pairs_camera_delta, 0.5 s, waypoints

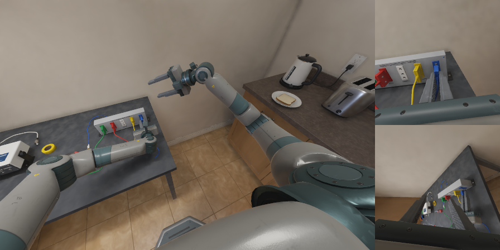R -158 -179 651, -88 13 46, 42 65 63, 68. L -293 -21 855, -41 -45 79, 90 -31 29, 11. Base. Head -23 48. Camera 679, 0 -67 -74

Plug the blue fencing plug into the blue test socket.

R: position x=+0 y=+0 z=-1 | L: position x=-4 y=-7 z=+5 rotation rx=+0.0 ry=+0.1 rz=+0.0 grip=-11 | base forward=+0 left=+0 turn_left=+0.0
